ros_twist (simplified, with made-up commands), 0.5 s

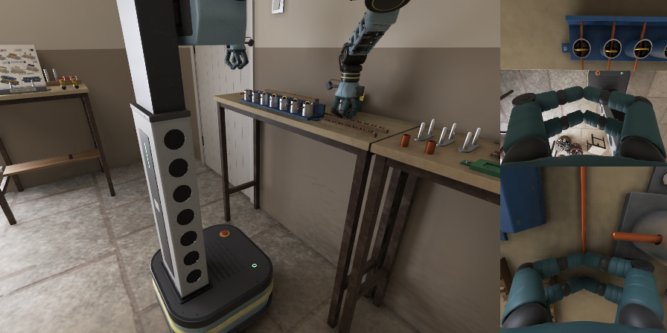R 486 -198 814, 0 1 -100, 100 8 0, 0, tips 19 -6 109, 19 6 109, -19 6 108, -19 -6 108. L 325 265 960, 0 0 -100, 0 -100 0, 0, tips 19 6 109, 19 -7 109, -19 -7 108, -19 6 108. Base. Camera -314 -755 1063, 51 74 -43, 82 -57 -1

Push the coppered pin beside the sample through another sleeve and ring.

right_twist: {linear: {x: -0.002, y: -0.076, z: 0.053}, angular: {x: 0.00, y: 0.00, z: 0.00}}
right_gripper: {position: 0.000}
right_thumb: {thumb_x: 0.000, thumb_y: 0.004, thumb_z: -0.002}
right_index: {index_x: 0.000, index_y: -0.004, index_z: -0.005}
right_middle: {middle_x: 0.000, middle_y: -0.005, middle_z: -0.004}
right_ring: {ring_x: 0.000, ring_y: 0.005, ring_z: -0.004}
left_twist: {linear: {x: 0.000, y: 0.000, z: 0.000}, angular: {x: 0.00, y: 0.00, z: 0.00}}
left_gripper: {position: 0.000}
left_thumb: {thumb_x: 0.000, thumb_y: 0.000, thumb_z: 0.000}
left_index: {index_x: 0.000, index_y: -0.004, index_z: 0.000}
left_middle: {middle_x: 0.000, middle_y: 0.000, middle_z: 0.000}
left_ring: {ring_x: 0.000, ring_y: 0.000, ring_z: 0.000}
cmd_vel: {linear: {x: 0.000, y: 0.000}, angular: {z: 0.000}}
